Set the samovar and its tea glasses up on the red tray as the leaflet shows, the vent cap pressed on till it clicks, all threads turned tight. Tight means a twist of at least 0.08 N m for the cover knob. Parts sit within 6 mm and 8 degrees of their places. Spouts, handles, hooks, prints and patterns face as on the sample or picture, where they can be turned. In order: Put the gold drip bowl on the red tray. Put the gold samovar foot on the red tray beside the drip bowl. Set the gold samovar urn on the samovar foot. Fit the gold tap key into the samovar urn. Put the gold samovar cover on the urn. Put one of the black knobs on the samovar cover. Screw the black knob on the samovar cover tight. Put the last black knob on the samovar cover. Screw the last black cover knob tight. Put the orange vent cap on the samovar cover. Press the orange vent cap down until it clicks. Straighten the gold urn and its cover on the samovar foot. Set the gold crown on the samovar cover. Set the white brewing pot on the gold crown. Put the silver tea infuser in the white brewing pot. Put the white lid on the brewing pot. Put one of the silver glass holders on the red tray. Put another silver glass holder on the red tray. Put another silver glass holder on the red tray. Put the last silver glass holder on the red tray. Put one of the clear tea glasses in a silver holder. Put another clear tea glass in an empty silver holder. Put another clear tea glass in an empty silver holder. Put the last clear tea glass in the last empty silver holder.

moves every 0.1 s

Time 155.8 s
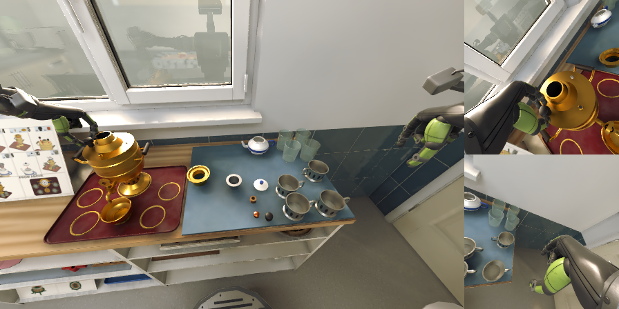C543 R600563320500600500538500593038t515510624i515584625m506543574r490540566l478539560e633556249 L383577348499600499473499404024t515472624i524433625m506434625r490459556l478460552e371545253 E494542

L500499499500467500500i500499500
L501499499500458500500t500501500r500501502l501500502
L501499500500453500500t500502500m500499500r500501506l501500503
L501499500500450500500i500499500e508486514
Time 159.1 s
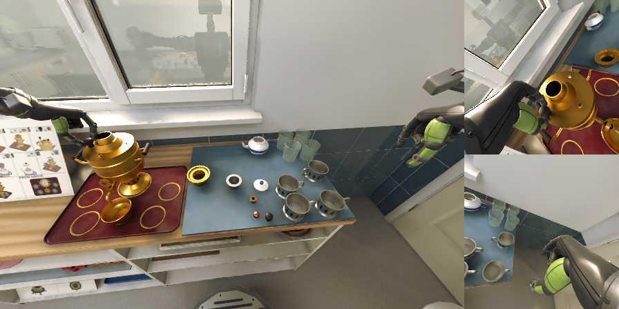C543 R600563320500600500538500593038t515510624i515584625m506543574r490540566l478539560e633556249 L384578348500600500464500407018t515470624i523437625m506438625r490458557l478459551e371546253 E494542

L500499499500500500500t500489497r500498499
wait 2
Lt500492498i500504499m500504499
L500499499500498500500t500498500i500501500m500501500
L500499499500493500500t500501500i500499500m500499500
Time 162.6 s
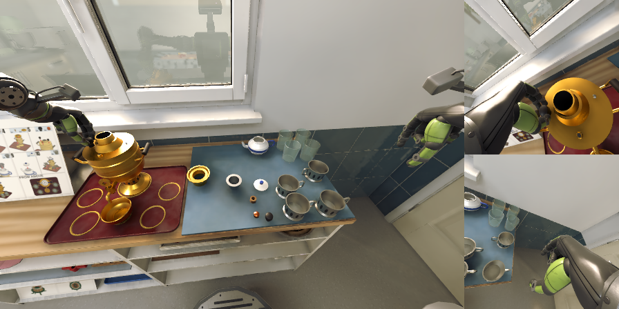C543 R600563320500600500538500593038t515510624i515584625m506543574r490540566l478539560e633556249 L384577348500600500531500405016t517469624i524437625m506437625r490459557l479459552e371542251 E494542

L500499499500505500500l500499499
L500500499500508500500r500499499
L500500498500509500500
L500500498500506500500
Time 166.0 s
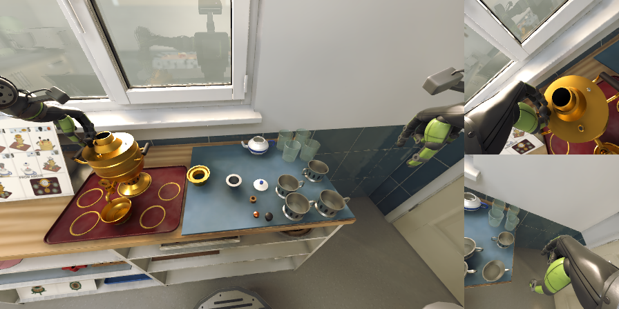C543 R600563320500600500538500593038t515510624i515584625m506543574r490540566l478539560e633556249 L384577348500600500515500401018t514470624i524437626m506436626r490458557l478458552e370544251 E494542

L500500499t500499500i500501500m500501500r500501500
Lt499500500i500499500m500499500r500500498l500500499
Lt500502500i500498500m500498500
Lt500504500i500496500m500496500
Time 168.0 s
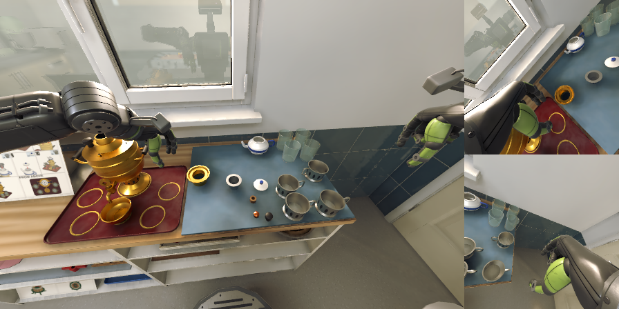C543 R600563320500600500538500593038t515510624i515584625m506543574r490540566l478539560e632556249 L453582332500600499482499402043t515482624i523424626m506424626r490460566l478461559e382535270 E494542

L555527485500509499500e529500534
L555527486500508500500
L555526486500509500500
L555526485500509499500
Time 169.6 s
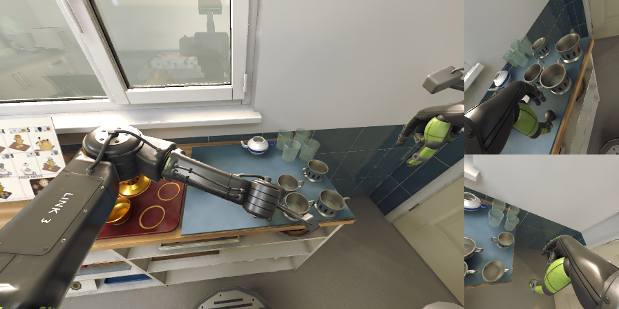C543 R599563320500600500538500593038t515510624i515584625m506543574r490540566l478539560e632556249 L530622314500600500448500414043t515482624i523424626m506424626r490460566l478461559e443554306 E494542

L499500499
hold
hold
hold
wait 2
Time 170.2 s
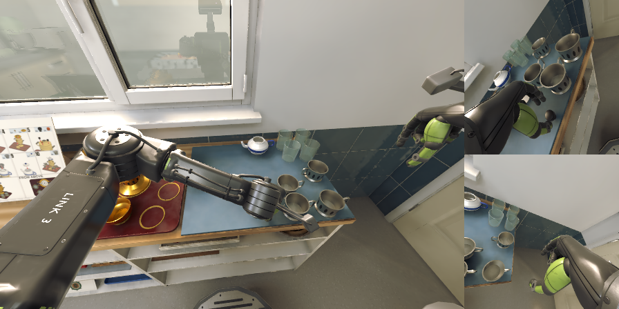C543 R599563320500600500538500593038t515510624i515584625m506543574r490540566l478539560e632556249 L530622314500600500448500415043t515482624i523424626m506424626r490460566l478461559e443554306 E494542

hold
hold
hold
L498499499
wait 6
L498508498t500488500i500513500m501513500e500513501
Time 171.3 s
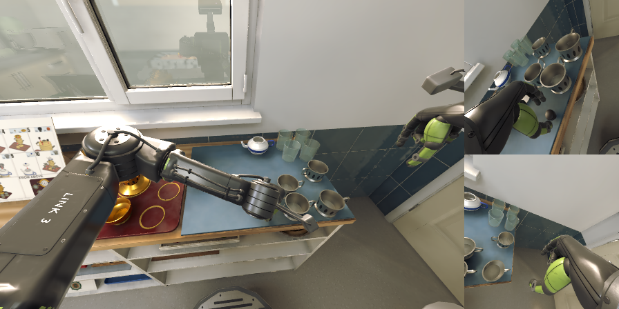C543 R599563320500600500538500593038t515510624i515584625m506543574r490540566l478539560e632556249 L530622314500600500448500414043t515482624i523424626m506424626r490460566l478461559e443554306 E494542

L497516497e497525500
L497518497t500491500i500506499m500506499e500524499
L499513499t501494499i500504499m499503499r500500499
L499508499t501491498i499506499m499505498r500500497l501500498
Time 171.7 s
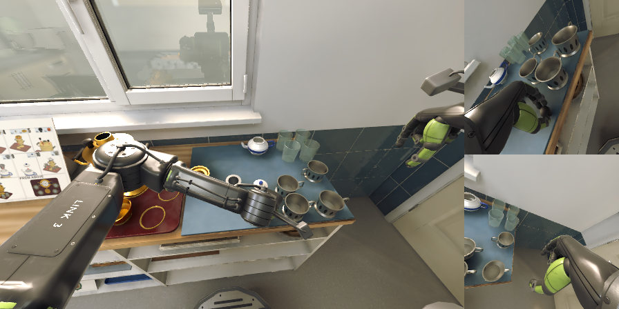C543 R599563320500600500538500593038t515510624i515584625m506543574r490540566l478539560e632556249 L529630313500600500448500414021t515471625i524435625m506435625r490460566l478461559e442563305 E494542

Lt501491497i499507499m500507498
Lt501490497m500507498r500500497l501500497
Lt501489497i499507498r500500497
Lt501487497m500507498r500500497l500500498
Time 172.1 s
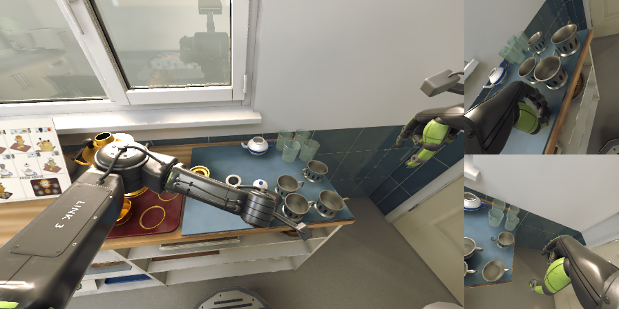C543 R599564320500600500538500593038t515510624i515584625m506543574r490540566l478539560e632556249 L529630313500600500448500414018t515470624i523437626m506436625r490460562l479460556e442564306 E494542

Lt501486496i499507498m500507497r500500497l500500498
hold
Lt501487496r500499497l500499498
Lt501488497l500499498
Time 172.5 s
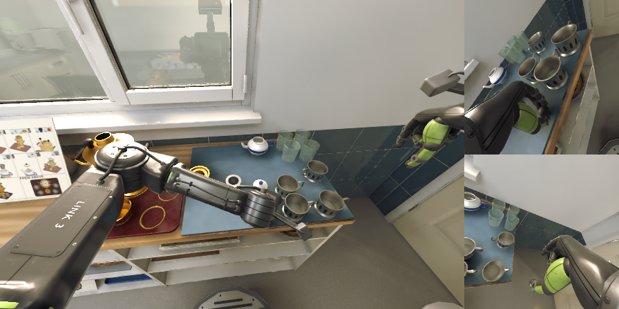C543 R599564320500600500538500593038t515510624i515584625m506543574r490540566l478539560e632556249 L529630313500600500448500414018t515469624i524437625m506437625r490460559l478460553e442564306 E494542

Lm500506498r500499498l500499498
Lt500488497r500499498l500499498
Li499506498
L499499499t500489497r500499499
L498489499r500498499
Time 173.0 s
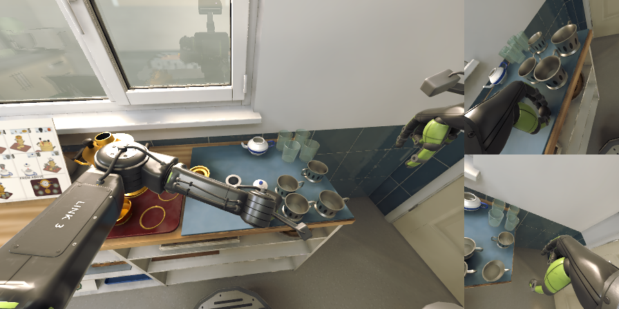C543 R599564320500600500538500593038t515510624i515584625m506543574r490540566l478539560e632556249 L529630313500600500448500414018t515470624i524438625m506436625r490459556l478459551e442564306 E494542

L495478501
L484469506500497500500
Re500502499 L469465510500494500500e473475498
L456468513500490500500e464476495
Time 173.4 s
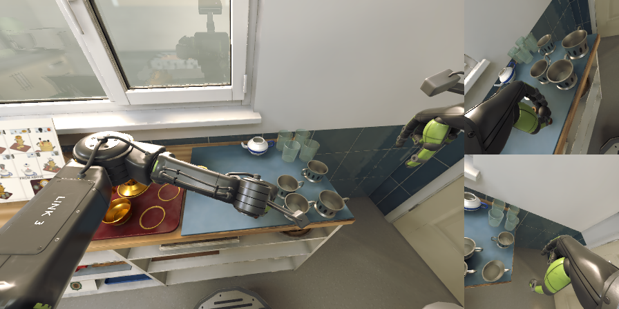C543 R599563320500600500538500593038t515510624i515584625m506543574r490540566l478539560e632556249 L522619316500600500452500412018t515470624i524438625m506436625r490457556l478458551e435556305 E494542

L448473517500486500500e458480492
L445476518499484500500
L445476518500484501500
L445477518500484501500
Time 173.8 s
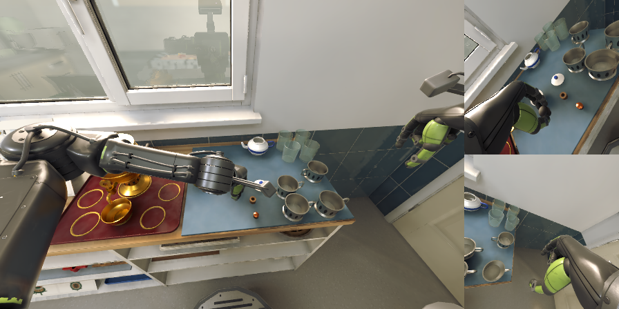C543 R599564320500600500538500593038t515510624i515584625m506543574r490540566l478539560e632556248 L500608323500600500472500404018t515470624i524438625m506436625r490457556l478458551e416549300 E494542

L446476518500484500500e462486480
L445476518500484500500e462486477
L444476518500484501500e465487476
L444475518500484501500
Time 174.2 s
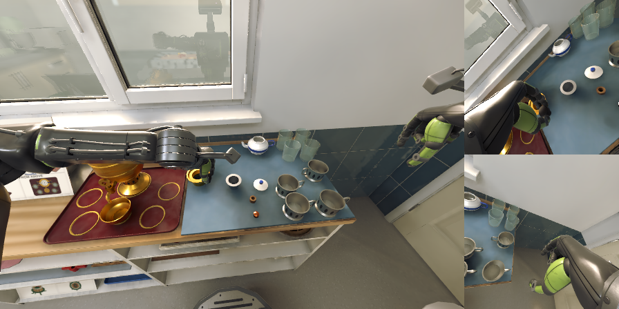C543 R600563320500600500538500593038t515510624i515584625m506543574r490540566l478539560e632556249 L476597331500600500496500400018t515470624i524438625m506436625r490457556l478458551e399543290 E494542

L445476518500484500500
L445477518500484500500
L446476518500484501500
L445476518500484501500e483493480
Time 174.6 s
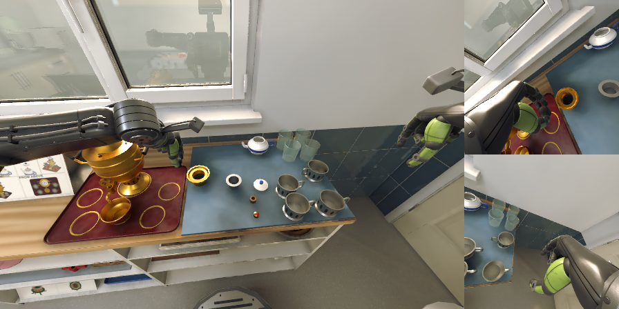C543 R600563320500600500538500593038t515510624i515584625m506543574r490540566l478539560e632556249 L453587338500600500520500402018t515470624i524438625m506436625r490457556l478458551e388541280 E494542

L445476518500484500500e486491481
L445477518500484500500
L445476518500484501500
L446477517500487501500
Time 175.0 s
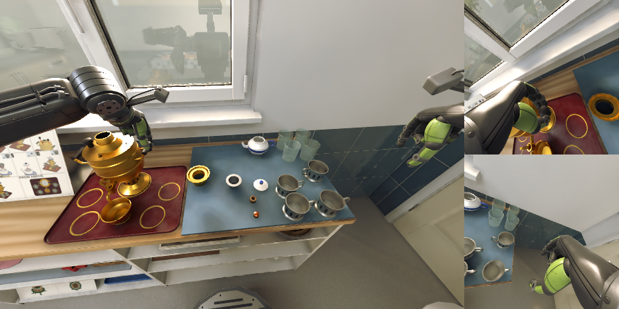C543 R600563320500600500538500593038t515510624i515584625m506543574r490540566l478539560e633556249 L429577346500600499543499410018t515470624i524438625m506436625r490457556l478458551e383538272 E494542

L450479516500490500500
L459488513501494500500
L473498508501497501500
L487502503
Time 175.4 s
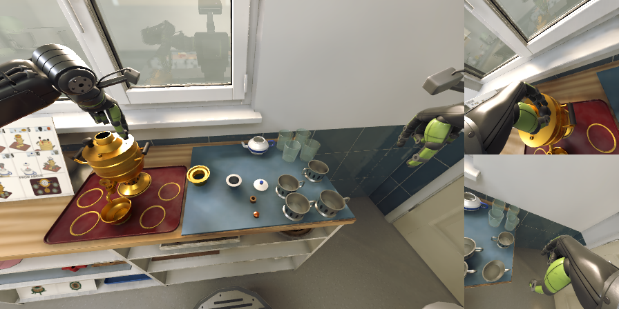C543 R600563320500600500538500593038t515510624i515584625m506543574r490540566l478539560e633556249 L412572351500600500552499414018t515470624i524438625m506436625r490457556l478458551e380539269 E494542

hold
hold
L500500499
hold
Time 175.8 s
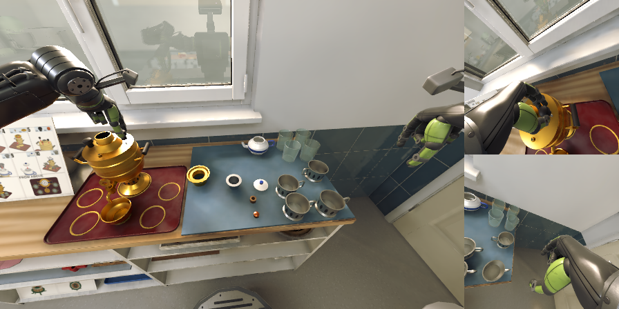C543 R600563320500600500538500593038t515510624i515584625m506543574r490540566l478539560e633556249 L411572352500600500552500415018t515470624i524438625m506436625r490457556l478458551e380539269 E494542

hold
hold
hold
L500499499
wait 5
L500500498
L499502497
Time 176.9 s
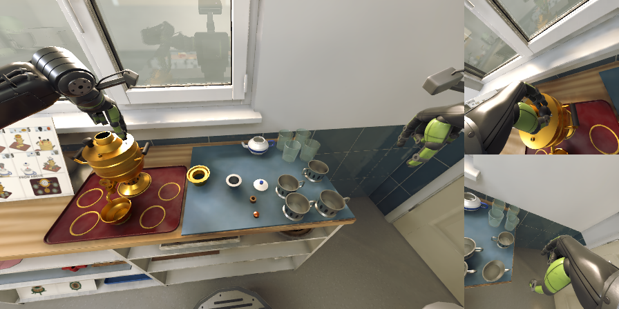C543 R600563320500600500538500593038t515510624i515584625m506543574r490540566l478539560e633556249 L411573351500600500552500414018t515470624i524438625m506436625r490457556l478458551e380539269 E494542

L498504497500500499500e498498496
L499504497e498500497
L500503498e499501499
L499504499
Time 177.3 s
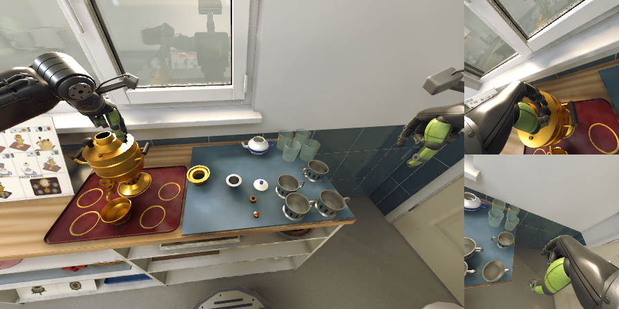C543 R600563320500600500538500593038t515510624i515584625m506543574r490540566l478539560e633556249 L411575351501600500552499414018t515470624i524438625m506436625r490457556l478458551e379540268 E494542

L499504499
L499504499
L499504499
L499505499
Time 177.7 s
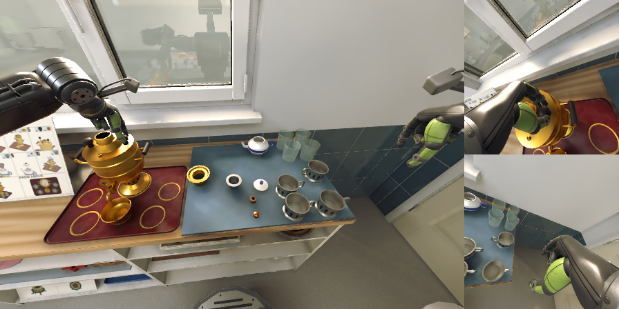C543 R600563320500600500538500593038t515510624i515584625m506543574r490540566l478539560e633556249 L411577351501600500552500414018t515470624i524438625m506436625r490457556l478458551e379540268 E494542

L500503499
L500499499
hold
hold
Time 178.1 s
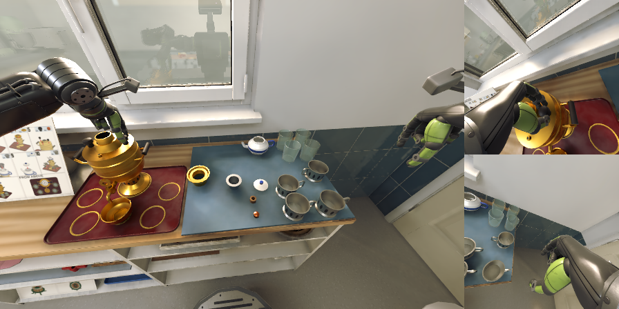C543 R600563320500600500538500593038t515510624i515584625m506543574r490540566l478539560e633556249 L411577351501600500552499415018t514470624i524438625m506436625r490457556l478458551e379541268 E494542

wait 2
Lt502489497i499507498m500505499
L499499499500506500500t502490497i499506498
L500499499500518500500t502491498m500504499
L500500499501529500500t501492498i499505498
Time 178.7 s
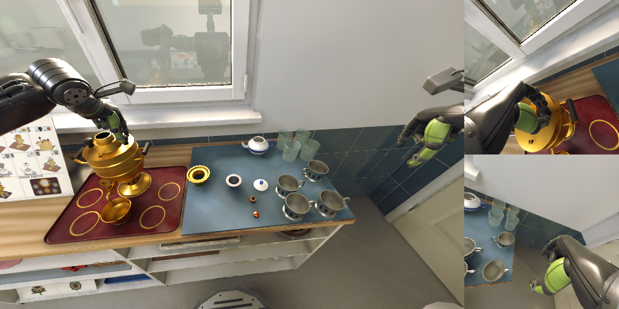C543 R600563320500600500538500593038t515510624i515584625m506543574r490540566l478539560e633556249 L411577351500600499536499407018t515470624i524438625m506437626r490457556l478458551e378542266 E494542

L500500499501536500500t500493498m500503499
L499500499500539500500i499505499
L499500500500541500500
L499500500500542500500t500491498e498506498
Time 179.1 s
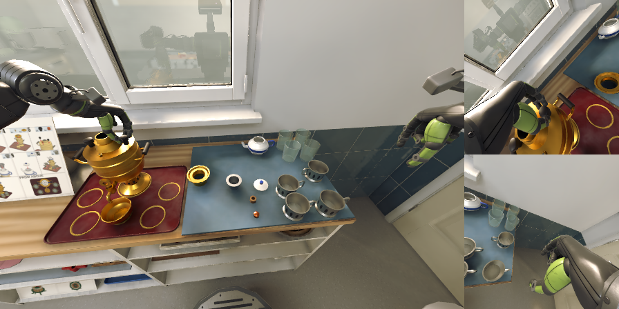C543 R600563320500600500538500593038t515510624i515584625m506543574r490540566l478539560e633556249 L411577351500600500478500402019t515471624i523438625m506437625r490457556l478458551e374546261 E494542

L499500500500541500500t500491498
L499500500501538500500t500492498
L500500500501535499500
L500500499500526500500
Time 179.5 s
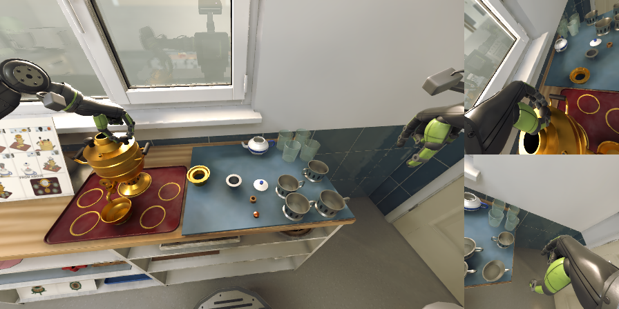C543 R600563320500600500538500593038t515510624i515584625m506543574r490540566l478539560e633556249 L411577351501600500432501427019t515471624i523438625m506437625r490457556l478458551e376549265 E494542

L500500499500514500500t500493498m500502499
hold
Li499504498r499500501
Lt500491498
Lt500490498i499505499m500503499
Lt500488497i499506499m500504499r500500499
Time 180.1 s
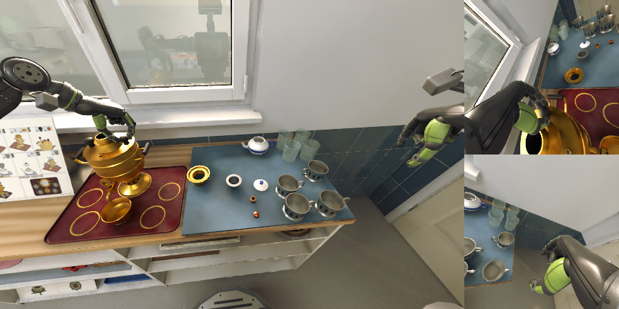C543 R600563320500600500538500593038t515510624i515584625m506543574r490540566l478539560e633556249 L411577351500600500427500432019t515471624i523438625m506437625r490457557l478458551e377549266 E494542

Li499507498
Lt500489497i499506498
Lt500491498
Li500505499m500503499
